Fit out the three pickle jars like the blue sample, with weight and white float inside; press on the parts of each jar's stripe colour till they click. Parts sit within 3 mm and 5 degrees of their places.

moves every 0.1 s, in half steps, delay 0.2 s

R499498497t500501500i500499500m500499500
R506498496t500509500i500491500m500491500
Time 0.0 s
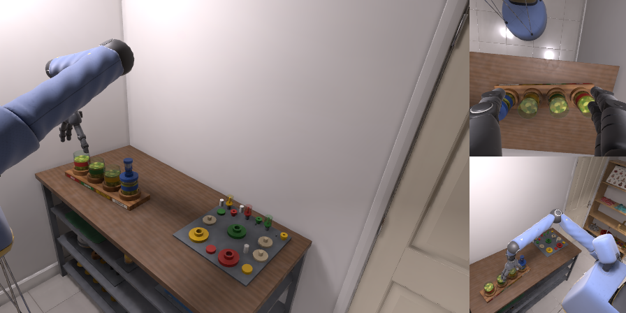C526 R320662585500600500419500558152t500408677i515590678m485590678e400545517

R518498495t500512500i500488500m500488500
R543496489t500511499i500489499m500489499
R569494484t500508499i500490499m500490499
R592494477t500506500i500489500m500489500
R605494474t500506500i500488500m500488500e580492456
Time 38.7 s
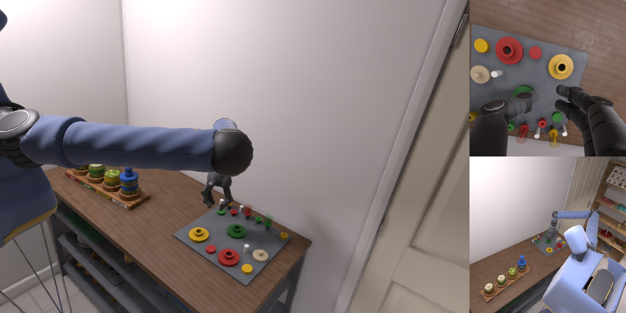C526 R502694523497600502412496547028t500474676i515525678m485524678e500579416

R594524445
R595524447e496512480
R596526445e497508488
R595526447e499508493
R591536447e501512503
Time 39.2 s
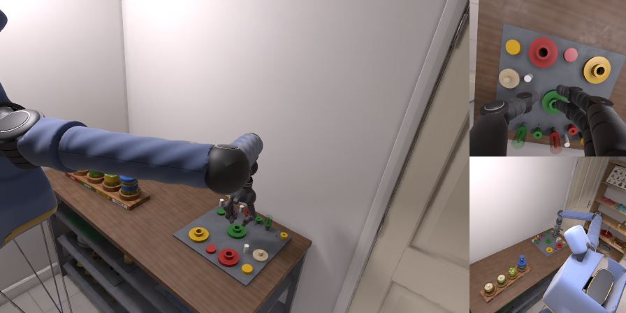C526 R528701509496600502412496547028t500474676i515525678m485524678e498584408

R583546450e503508512
R562556462e506514520
R537556477e506512525
R513544491e506512525
R501526498e503516517
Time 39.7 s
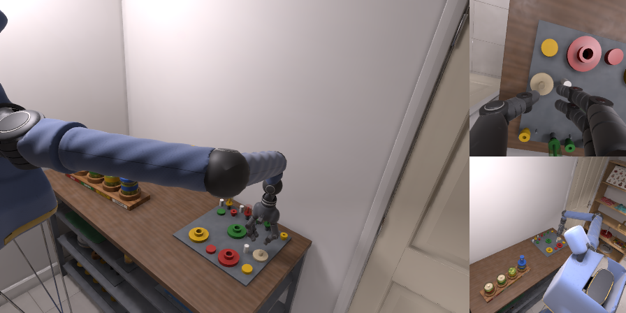C526 R550715497496600501412496547028t500474676i515525678m485524678e499586410

R496512498e502514510
R496506498e502514505
hold
hold
hold
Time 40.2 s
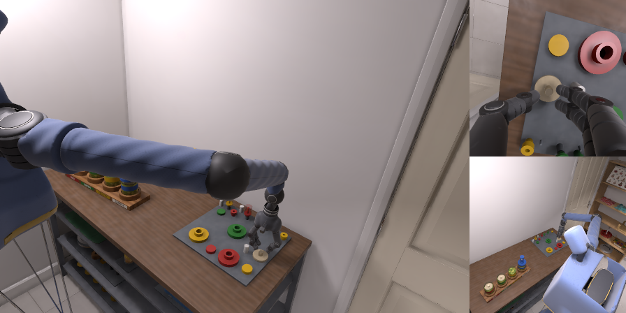C526 R550720497497600502412497547028t500474676i515525678m485524678e499589410

hold
hold
hold
R496494500
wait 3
R498506499
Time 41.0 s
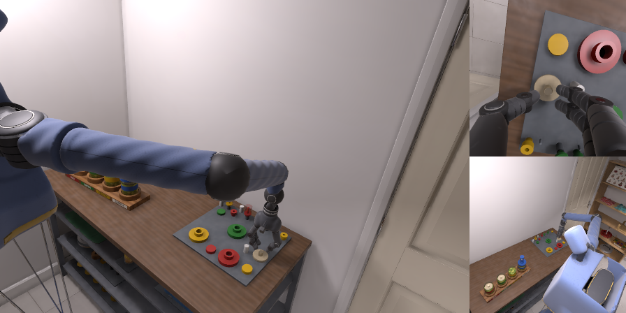C526 R550720497498600502412497547028t500474676i515525678m485524678e499589410

R499516497498500499500
R497522496e505516518
R496520498e506518511
R496512498
R498502499t500504500i500496500m500496500
R496500498t500505500i500495500
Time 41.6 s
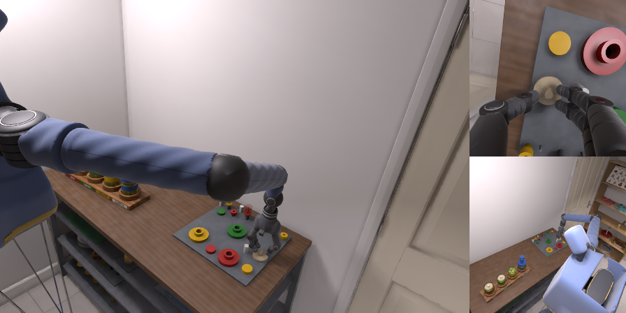C526 R550725497498600501412498547028t500474676i515525678m485524678e499591412

R496500498i500495500m500496500
R496500498t500505500i500495500m500496500
R498500499t500505500i500495500m500496500
Rt500505500i500495500m500496500e503512508
Rt500505500i500495500m500496500
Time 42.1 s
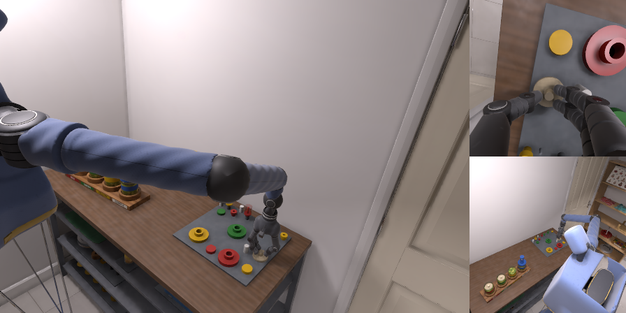C526 R550726497498600501412498547014t500481676i515518678m485519678e499592412

R496498498t500499500i500499500m500496500
Rt500499500m500496500
Rt500503499i500497499m500499500
Rt500508498i500495498m500498499
R497494501t500509497i500494498m500497499
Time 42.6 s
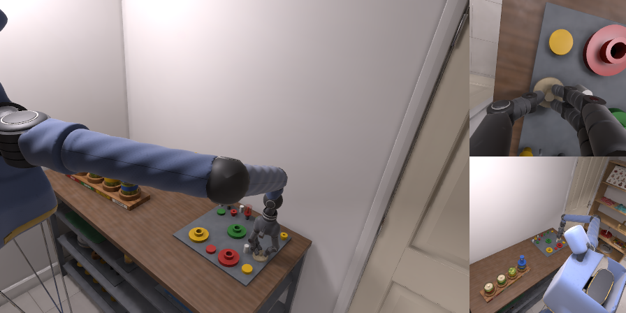C526 R550726497498600501412498547010t500482677i515516678m485515678e499593412

R496484500i500494498m500496498
R493468501i500493498
R481442509
R465422519
R441420532t500508497m500496498
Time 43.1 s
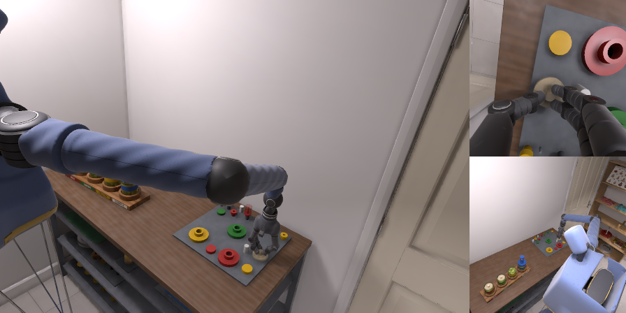C526 R550723497498600501412498547008t500485676i515515678m485515678e499592409

R421430543t500509496i500492497m500495498
R408444550t500510496i500491497m500494498
R403454552
R401460556
R400464555e507486528
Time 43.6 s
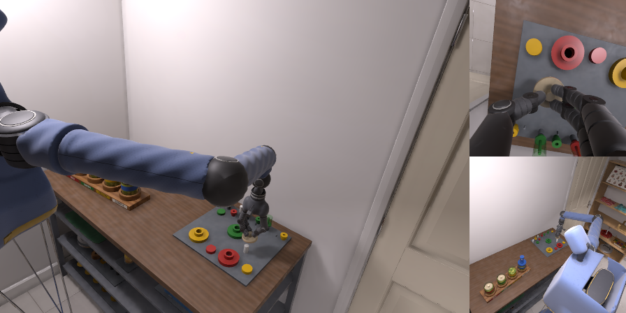C526 R530705508499600501412498547007t500485676i515515679m485514677e498590407

R400466555e508484535
R398464554e508486539
R398464554e509488542
R399466552e509486548
R400466555501500503500e509482548
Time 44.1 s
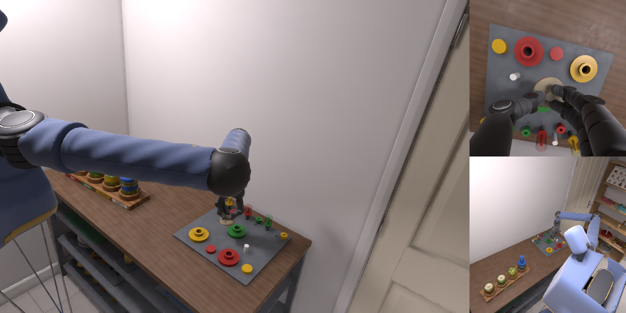C526 R507697520499600501412499547007t500485676i515515679m485514677e500586416

R400466555e508476554
R400464555e505462564
R398464554e504462572
R398464554e500452575
R400464553e498452576
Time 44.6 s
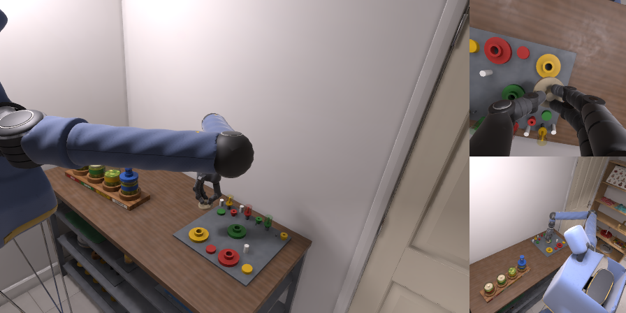C526 R481689534499600501412498547007t500485676i515515679m485514677e502578432

R400464553e496460580
R399466552e496472580
R399466552e490466584
R400466555501498503500e481446588
R400464555e476442590
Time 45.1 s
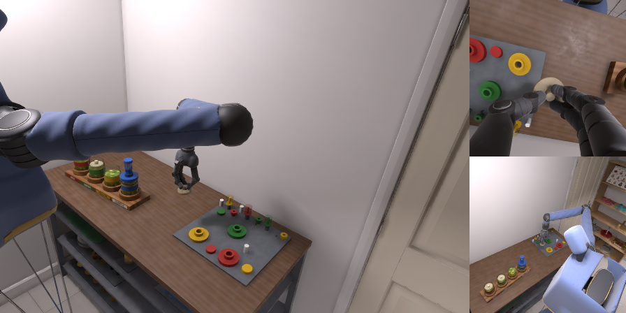C526 R453680549498600501412498547007t500485676i515515679m485514677e500566455

R400462553e474452589
R399466552e474470589
R400466553e472476588
R400466553e468476589
R400466553e460474590
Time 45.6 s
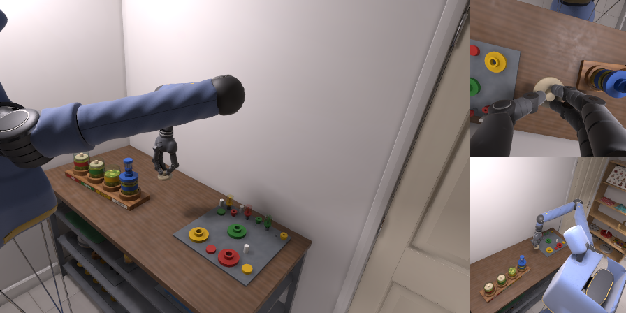C526 R430673561498600501412498547007t500485676i515515679m485514677e492554481

R398468554e458476591
R396472553e453480591
R398476554e450484589
R398480554e445486589
R398482554e443490588
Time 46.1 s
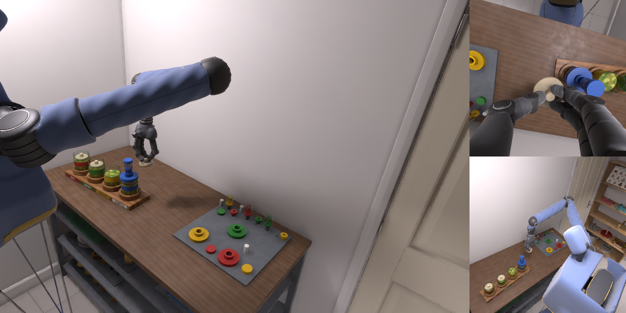C526 R401665577498600501412498547007t500485676i515515679m485514677e479546506

R396486553e440494587
R398494554e435500587
R398502554t500509497i500490496e434506586
R400518553e434518584
R405538548e436530581
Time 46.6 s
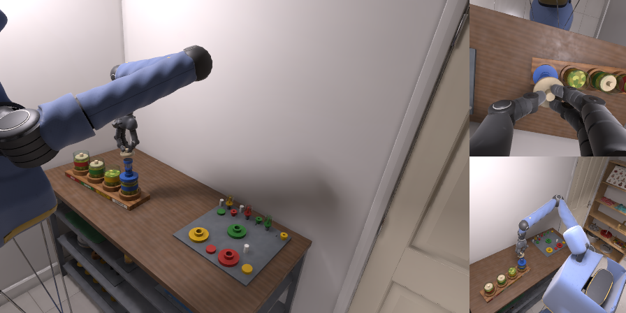C526 R375663591498600501412498547007t500485676i515515679m485514677e461544531

R422564539e447548572
R442582530e461560561
R466586517e477564544
R481578507e492556527
R494554499
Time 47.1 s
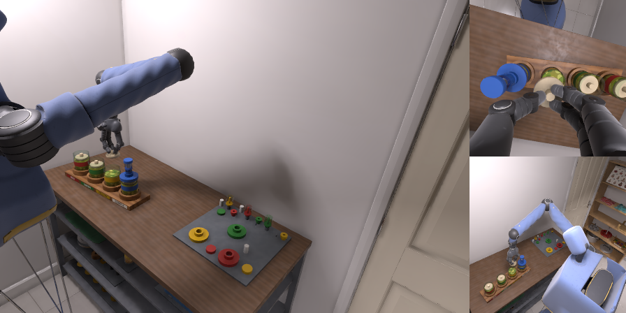C526 R357678600498600500412498547006t500485677i515515679m485514677e446555549

R497532496
R496512498
R496504498
R498500499
hold
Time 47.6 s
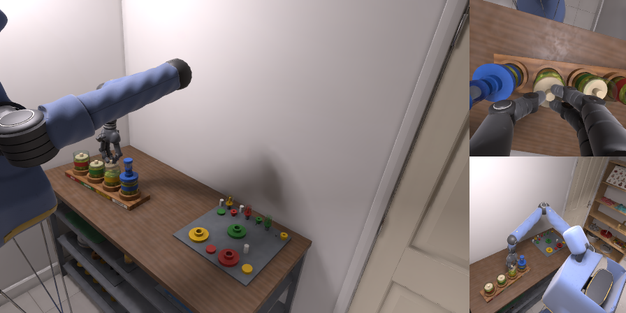C526 R356689601497600501412497547006t500485677i515515679m485514677e446561552

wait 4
R496498498
hold
hold
Rt500509496m500496499
hold
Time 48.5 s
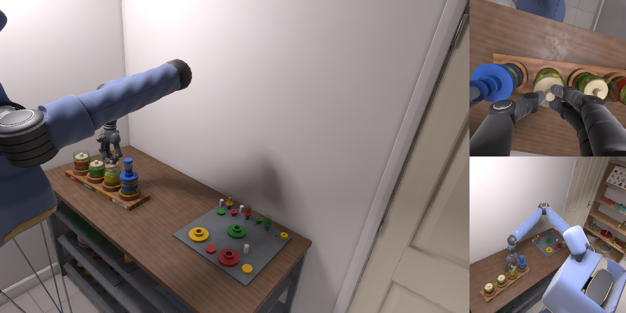C526 R356689601497600501412497547006t500485677i515515679m485514677e446561552

R498498499
R496504500
R496512500
R496522500
R496528500
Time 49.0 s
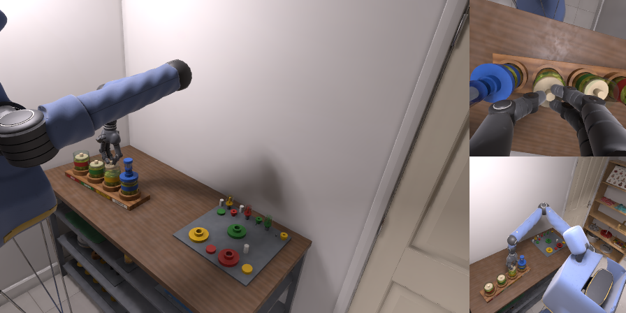C526 R356691601497600501412497547006t500486676i515515679m485514678e446562552

R496530498
R498528499
R498522499
R496514498t500506498i500492497m500496499
R496506498t500502499i500497499m500499499
